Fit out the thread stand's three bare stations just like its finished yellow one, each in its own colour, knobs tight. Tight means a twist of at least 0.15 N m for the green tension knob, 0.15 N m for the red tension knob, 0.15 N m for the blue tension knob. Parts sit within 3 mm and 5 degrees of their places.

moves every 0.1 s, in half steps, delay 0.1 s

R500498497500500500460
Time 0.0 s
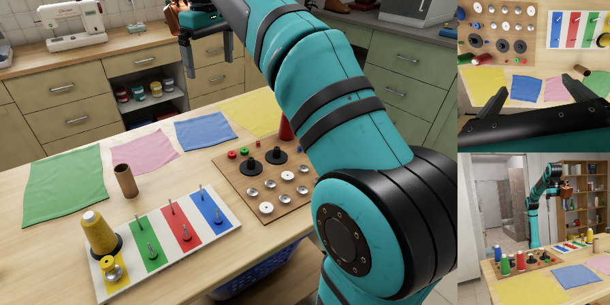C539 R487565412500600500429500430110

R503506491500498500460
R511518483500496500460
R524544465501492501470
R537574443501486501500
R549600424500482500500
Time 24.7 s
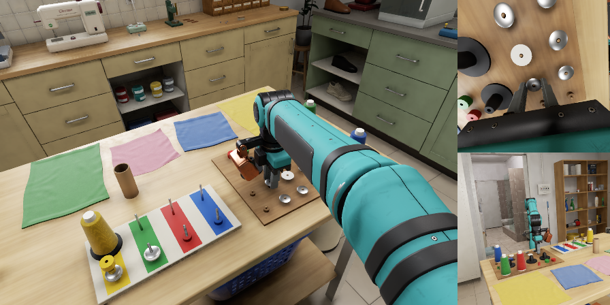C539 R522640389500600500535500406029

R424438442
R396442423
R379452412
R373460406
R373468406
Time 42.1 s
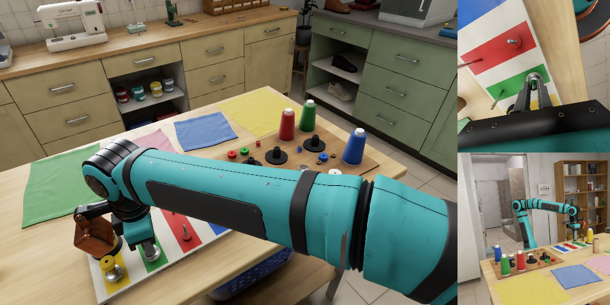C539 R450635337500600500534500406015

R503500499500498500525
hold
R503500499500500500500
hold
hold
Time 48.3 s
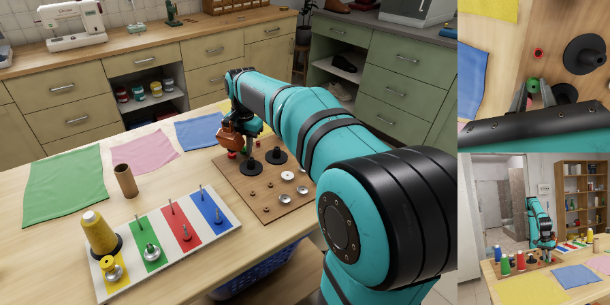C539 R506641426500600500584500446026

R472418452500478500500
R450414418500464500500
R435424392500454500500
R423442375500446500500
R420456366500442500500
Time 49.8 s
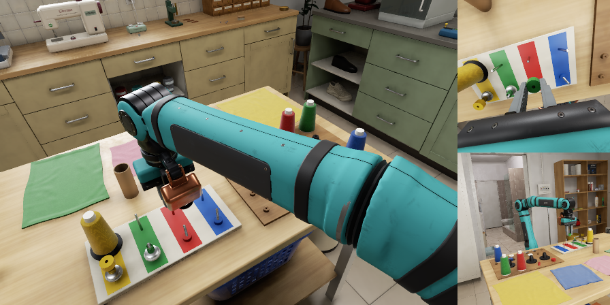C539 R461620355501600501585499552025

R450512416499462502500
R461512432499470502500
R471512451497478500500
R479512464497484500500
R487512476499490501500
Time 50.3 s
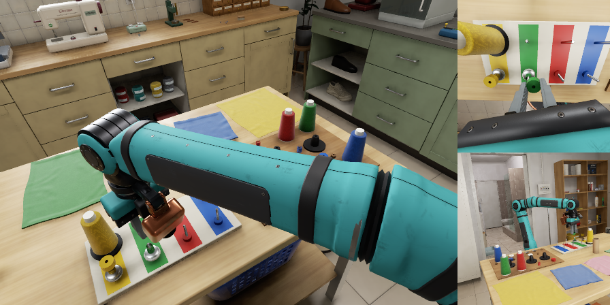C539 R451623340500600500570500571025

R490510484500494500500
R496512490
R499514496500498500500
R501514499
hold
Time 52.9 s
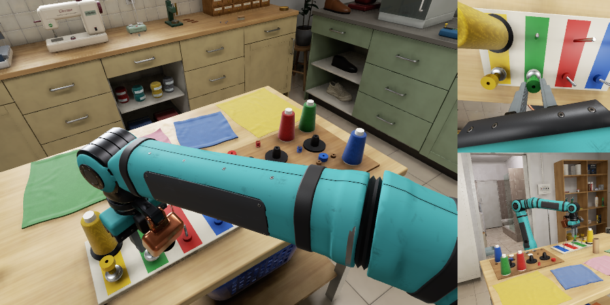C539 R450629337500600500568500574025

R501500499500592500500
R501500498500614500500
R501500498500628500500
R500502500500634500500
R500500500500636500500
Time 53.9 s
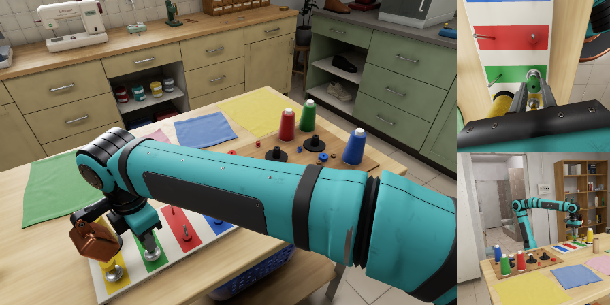C539 R450629337500600500561500421025

R502500501500634500500
R502500501500634500500
R502500500502636500500
R502500500502636500500
R502500500500636500500
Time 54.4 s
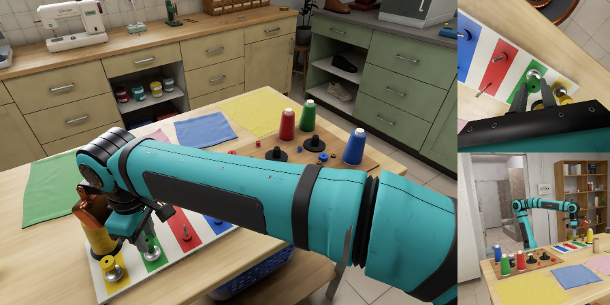C539 R450629337500600500467500406025

R502500499500634500500
R503500500500634500500
R503500500500636500500
R503500499500636500500
R503500499500636500500
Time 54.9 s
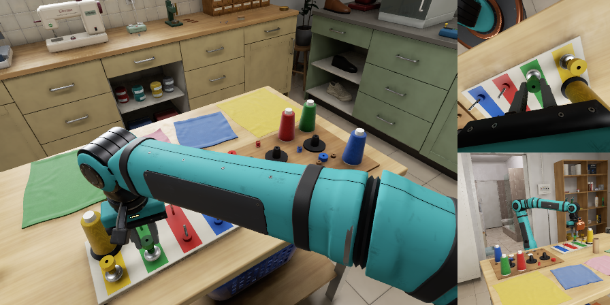C539 R450629337500600500403500477025

R502500500500634500500
R502500500500634500500
R502500499500634500500
R502500499500636500500
R502500499500636500500
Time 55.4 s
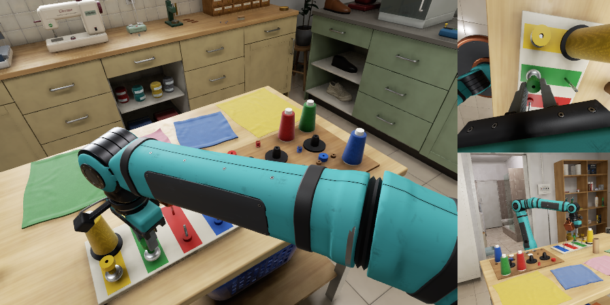C539 R450629337500600500428500569025

R501500498500634500500
R501500498500634500500
R503500499500628500500
R502500498500590500500
R502500500500548500500
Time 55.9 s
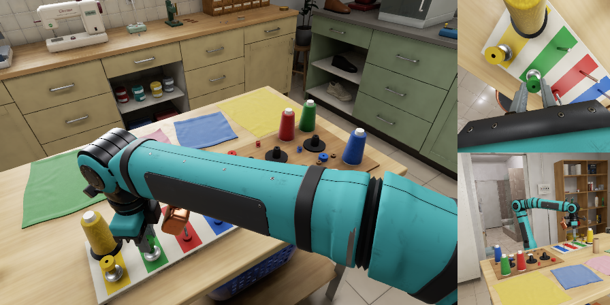C539 R450629337500600500517500599025

hold
R502500499
hold
hold
R500500500500488500510
R500500500500472500508
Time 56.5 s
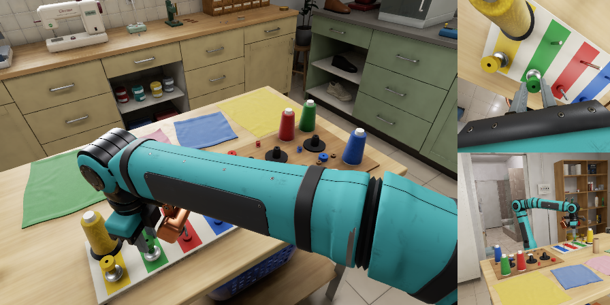C539 R450629337500600500529500596025

R500500500500436500500
R501498498500404500500
R502498498500382500500
R502498498500374500500
R502498498500372500500
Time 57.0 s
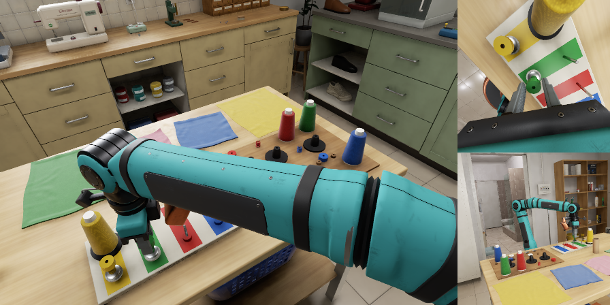C539 R450630337500600500472500596033

R503498499500370500500
R501498498500370500500
R501498499501370501500
R502498499501370502500
R502498499500372500500
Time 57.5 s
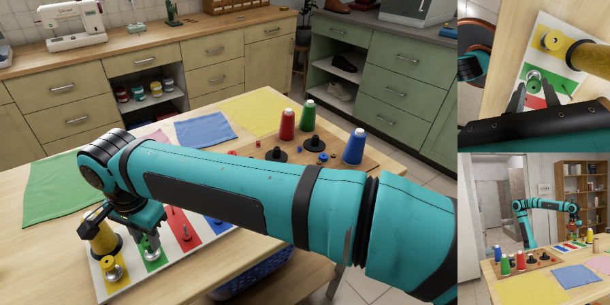C539 R450630337500600500405500532033

R502498500500372500500
R500498500500372500500
R502498498500370500500
R503498499500370500500
R501498498500370500500
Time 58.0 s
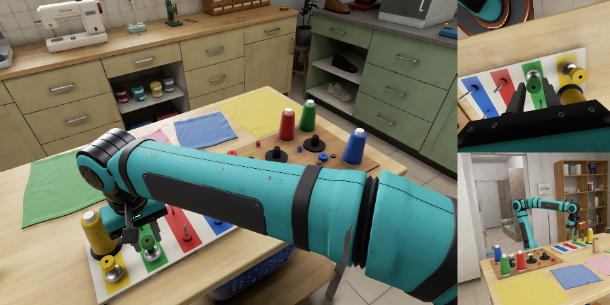C539 R450630337501600500419501441033

R501498499499370501500
R502498499498370501500
R502498499500372500500
R502498499500372500500
R502498500500370500500
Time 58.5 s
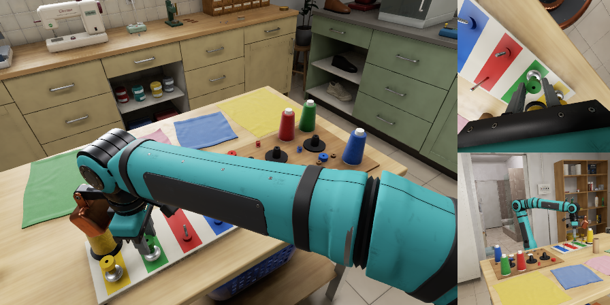C539 R450630337500600500502500400033

R502498500500370500500
R501498498500370500500
R501498498500372500500
R501498498500372500500
R502498499499370498500
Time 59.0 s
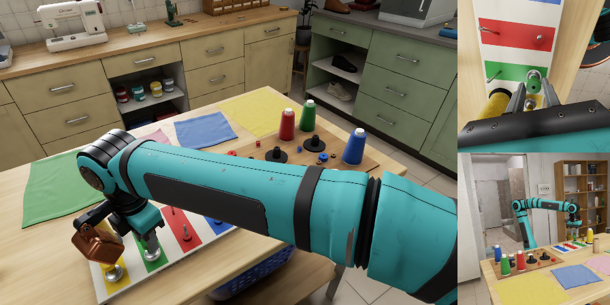C539 R450630337500600501583500444033

R502498499499370498500
R502498499500370500500
R502498500500372500500
R502498498500370500500
R501498498500378500500
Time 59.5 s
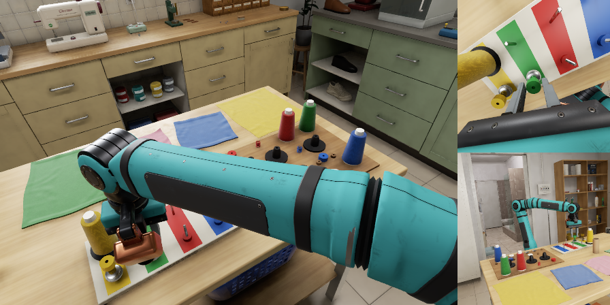C539 R450630337500600500593500536033

R501498498500414500500
R501498498500454500500
hold
hold
hold
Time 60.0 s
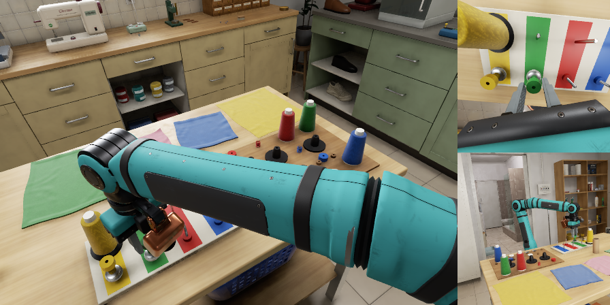C539 R450630337500600500566500575033

hold
R502498499500500500485
hold
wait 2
R502498499500516500500
R500498500500542500500
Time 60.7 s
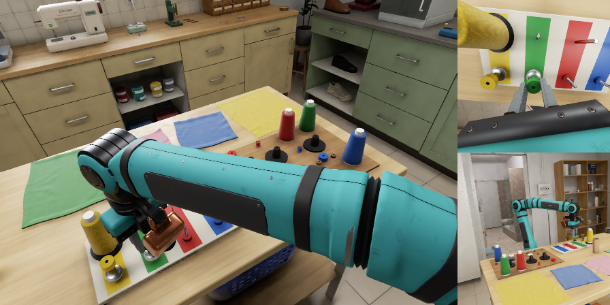C539 R450630337500600500566500575027

R500498500500574500500
R500498500500604500500
R500498500500624500500
R502498501500632500500
R502498501500634500500
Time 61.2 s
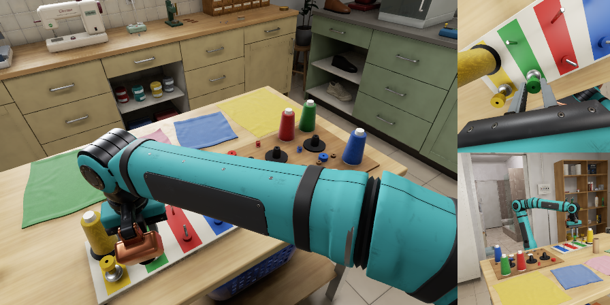C539 R450630337500600500598500520027

R502498500500636500500
R502498500500636500500
R502498499500636500500
R502498499500636500500
R502498499500636500500
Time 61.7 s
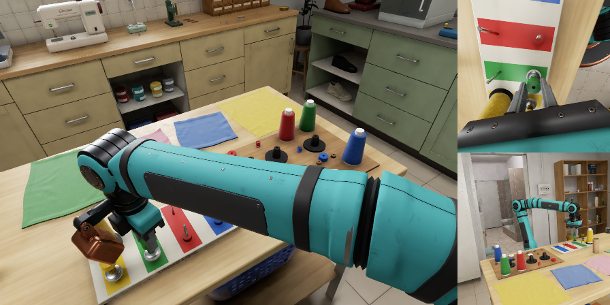C539 R450630337500600500570500429027

R503498500500636500500
R503498499500636500500
R502498501500636500500
R502498500500634500500
R502498500500634500500
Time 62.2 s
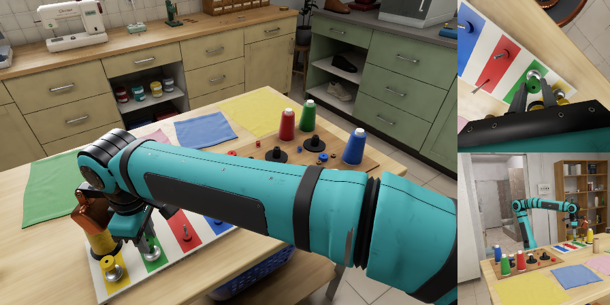C539 R450630337500600500477500403027

R502498499500634500500
R502498499500636500500
R501498499500636500500
R501498498500636500500
R503498499500634500500
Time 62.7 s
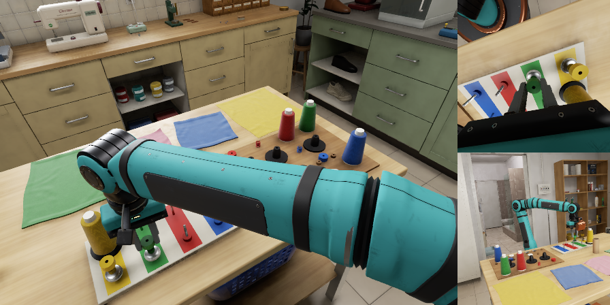C539 R450630337500600500406500467027

R502498499500634500500
R502498500500636500500
R502498500500636500500
R502498499500636500500
R502498499500634500500
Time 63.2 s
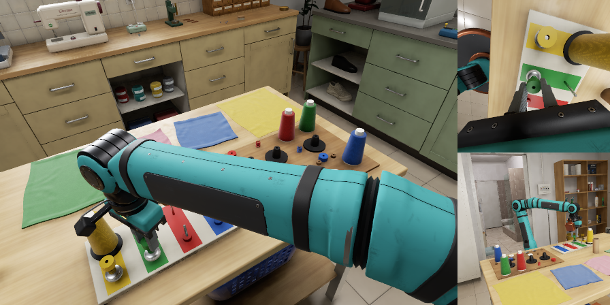C539 R450630337500600500421500562027

R501498499500634500500
R501498498500634500500
R501498498500636500500
R500498500500612500500
R500498500500570500500
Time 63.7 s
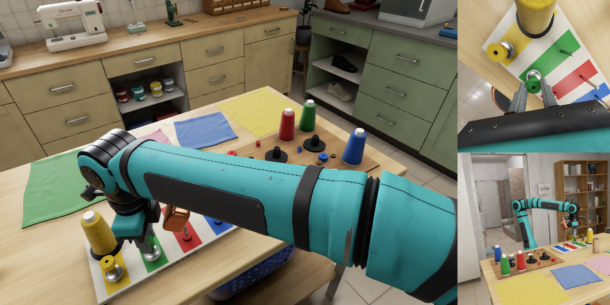C539 R450630337500600500509500600027

hold
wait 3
R502498499500500500500
hold
hold
hold
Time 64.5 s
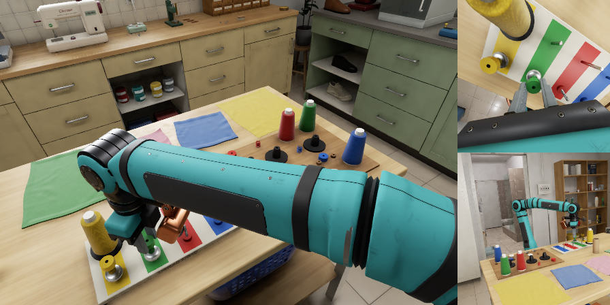C539 R450630337500600500530500595027

R502498499500500500500
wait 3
R502498499500498500510
R502498499500488500506
R502498499500470500500
R502498499500436500500
R501498498500404502500
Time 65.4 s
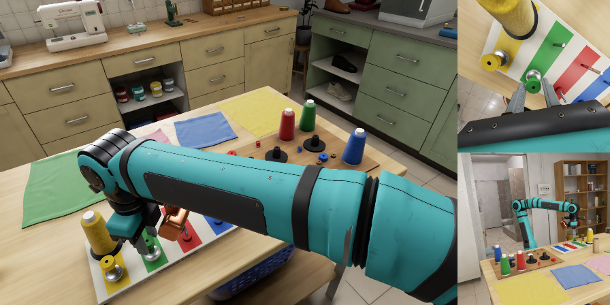C539 R450630337500600500520500598033

R500498498500384502500
R500498498502374500500
R502498498502372500500
R503498499500370500500
R503498499500370500500
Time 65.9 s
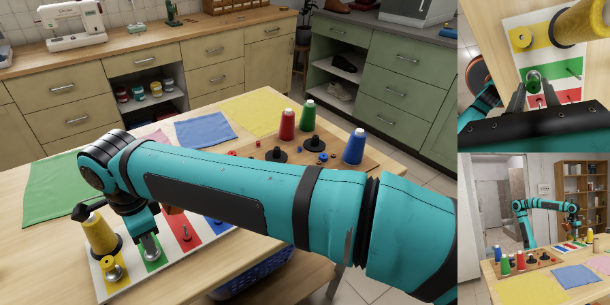C539 R450630337500600500438500579033

R501498499500370500500
R502498499500370500500
R502498499500372500500
R502498500500372500500
R500498500500372502500
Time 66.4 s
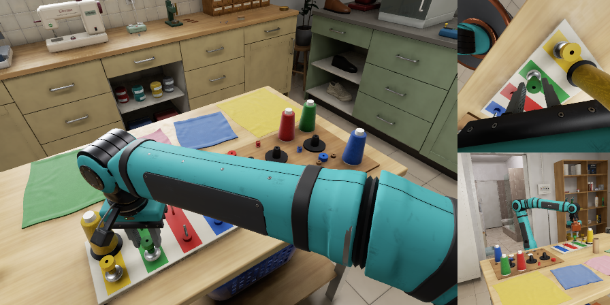C539 R450630337501600500400501495033

R500498498500370502500
R503498499500370500500
R503498499500370500500
R501498499500370500500
R502498499500370500500
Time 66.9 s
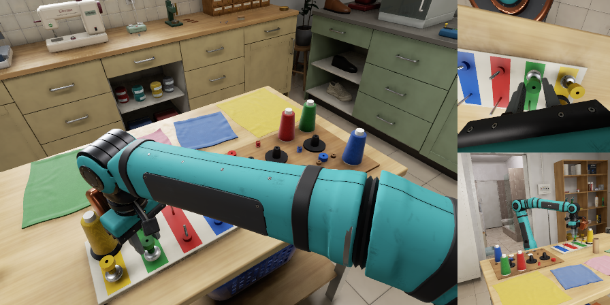C539 R450630337501600500447500415033

R502498499500370500500
R502498499500372500500
R502498500500372500500
R502498498500372500500
R503498499498370499500
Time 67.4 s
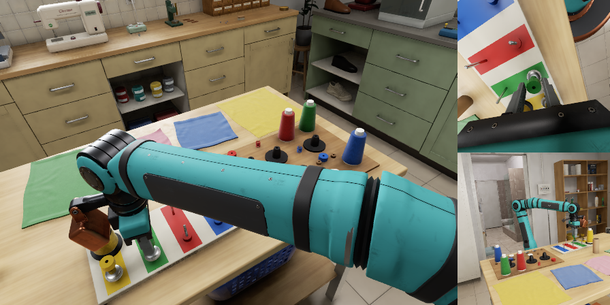C539 R450630337500600501539501408033

R501498498498370499500
R500498500498370499500
R500498500500370500500
R502498499500370500500
R502498499500372500500
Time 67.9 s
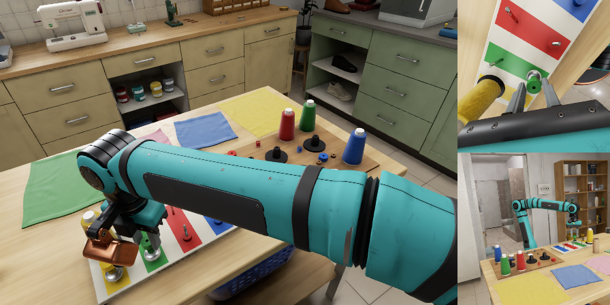C539 R450630337500600500598500480033

R502498498500372500500
R502498498500372500500
R501498498500378500500
R501498498500412500500
hold
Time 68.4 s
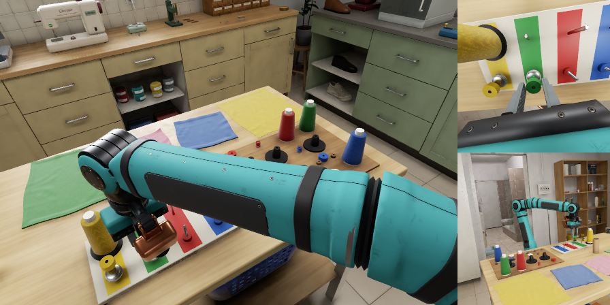C539 R450630337500600500575500566033

hold
hold
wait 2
R502498499500500500486
hold
hold
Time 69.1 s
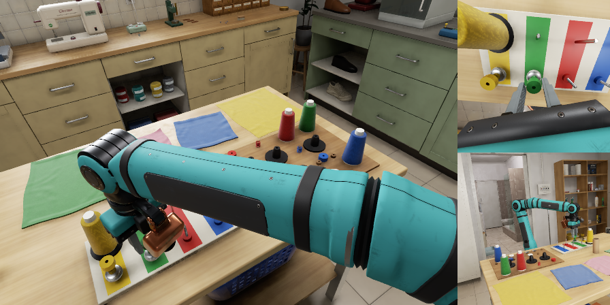C539 R450630337500600500566500575032

hold
R502498499500514500500
R502498499500542500500
R501498499500574500490
R501498499500604500500
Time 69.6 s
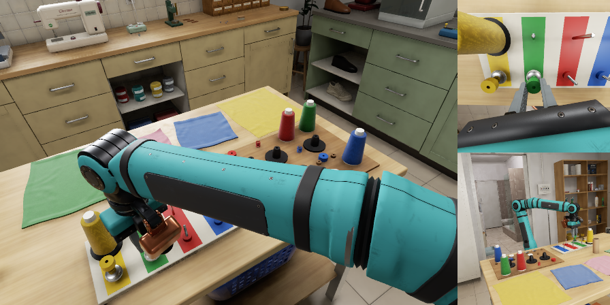C539 R450630337500600500576500565025

R503498500500622500500
R503498499500632500500
R502498499500634500500
R502498500500634500500
R502498500500634500500
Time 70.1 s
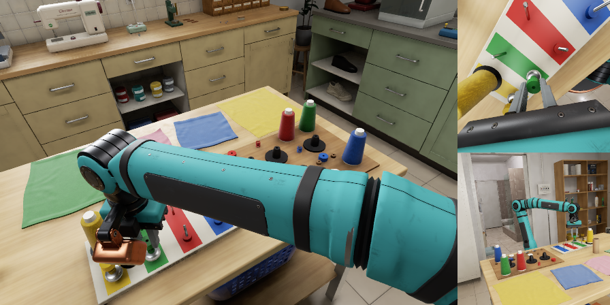C539 R450630337500600500598500480025

R502498499500636500500
R502498499500636500500
R502498499500636500500
R501498498500636500500
R503498499500634500500
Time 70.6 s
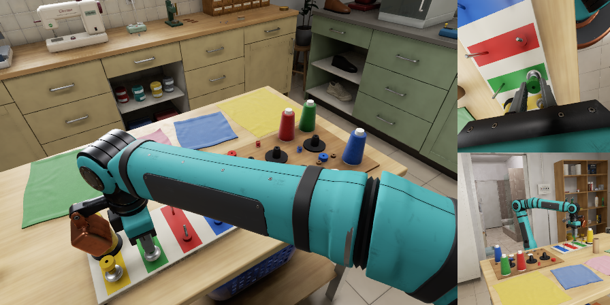C539 R450630337500600500545500411025

R502498499499634502500
R502498500500634502500
R502498500500636502500
R502498499500636500500
R502498499500636500500
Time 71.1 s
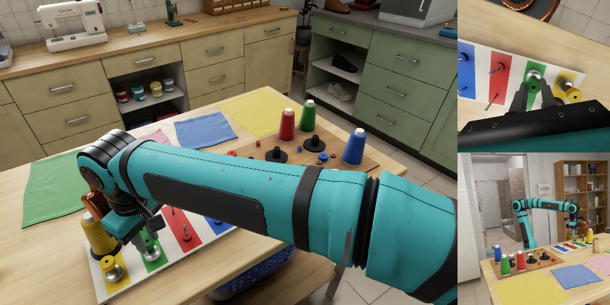C539 R450630337500600500441500419025

R501498499500636500500
R501498498502634501500
R503498499502634501500
R502498499502634500500
R502498500500636500500
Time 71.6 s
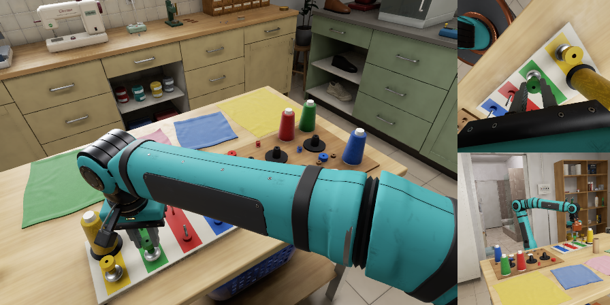C539 R450630337500600500400500506025

R502498500500636500500
R502498499500636500500
R502498499501636502500
R501498499501634501500
R501498498502634501500
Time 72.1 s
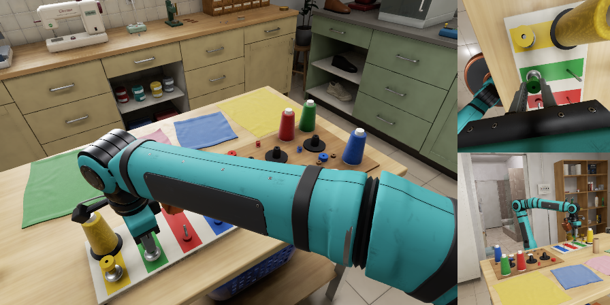C539 R450630337500600500452500588025

R503498499500634500500
R502498500500612500500
R502498500500570500500
hold
hold
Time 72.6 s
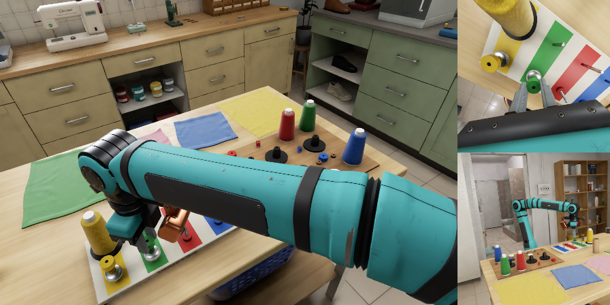C539 R450630337500600500528500596025

hold
hold
R502498499500488500510
R502498499500472500508
R502498499502438499500
R501498498502406500500
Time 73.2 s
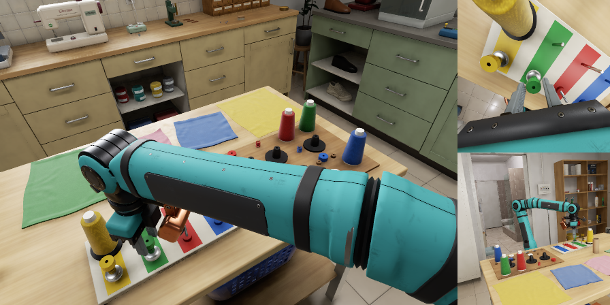C539 R450630337500600500524500597033

R502498498500382500500
R502498498500374500500
R502498500500372500500
R501498498500370500500
R501498498500370500500
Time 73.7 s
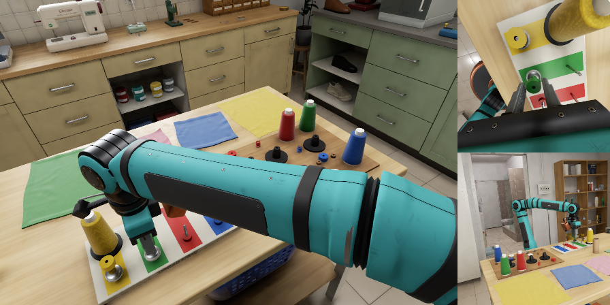C539 R450630337500600500446500584033

R501498499500370500500
R502498499501370502500
R502498499501370502500
R502498500500370500500
R502498500500372500500
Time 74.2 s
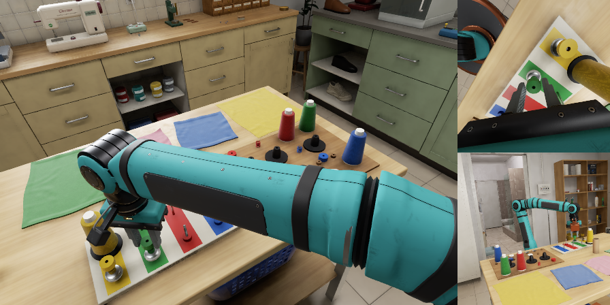C539 R450630337500600500400500504033

R500498498500372500500
R501498498500372500500
R501498498500370500500
R503498500500370500500
R503498500498370501500
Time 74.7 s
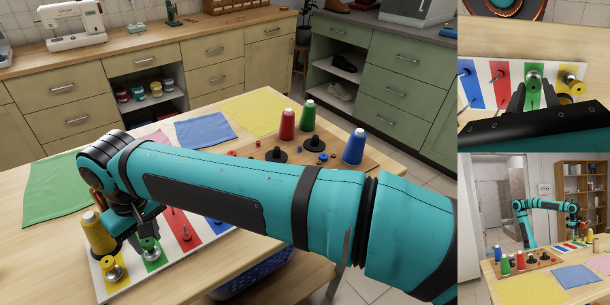C539 R450630337501600500439501421033

R502498499498370501500
R502498499500370500500
R502498498500372500500
R502498498500372500500
R501498498500372500500
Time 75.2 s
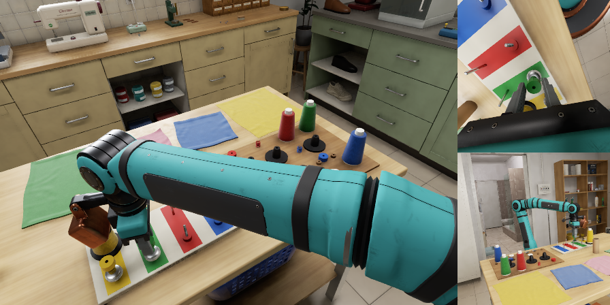C539 R450630337500600500531500405033

R500498500500370500500
R501498498500370500500
R502498499500370500500
R502498499499370498500
R502498499499370498500
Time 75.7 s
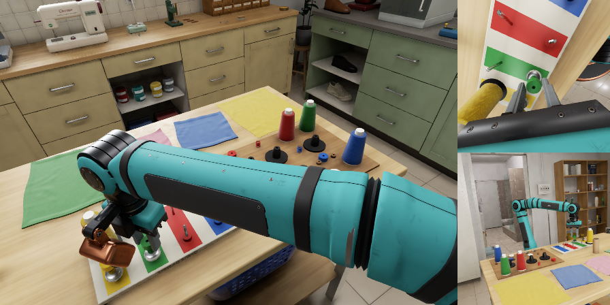C539 R450630337500600501595500470033

R502498500500372498500
R502498498500372500500
R502498499500378500500
R501498498500412500500
hold
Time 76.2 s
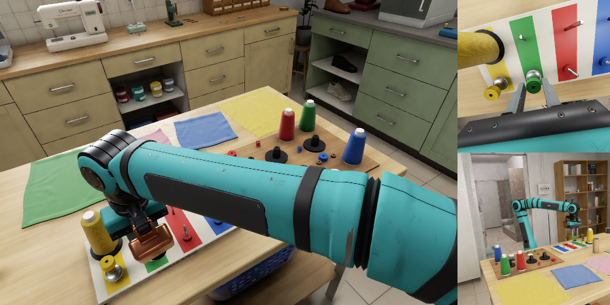C539 R450630337500600500580500560033

hold
hold
R502498499500500500500
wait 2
R502498499500500500485
hold
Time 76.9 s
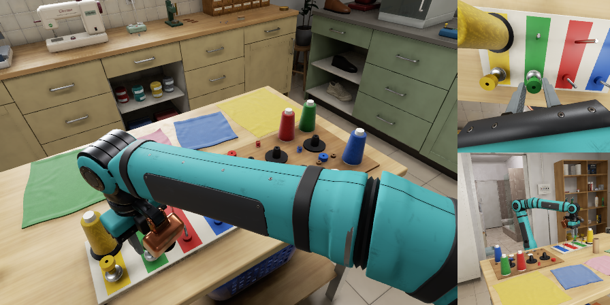C539 R450630337500600500566500575033

hold
hold
R502498499500516500500
R502498499500542500500
R501498499500574500500
R501498499500604500500
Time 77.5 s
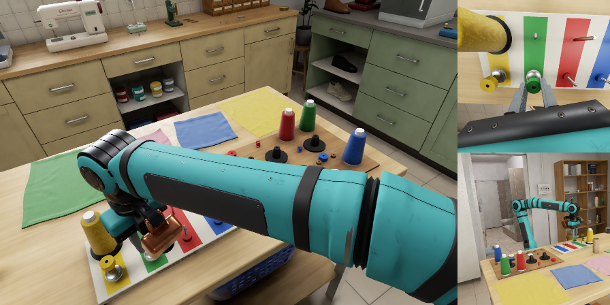C539 R450630337500600500572500569027

R501498498500622500500
R503498499500630500500
R502498499500634500500
R502498500500636500500
R502498500500636500500
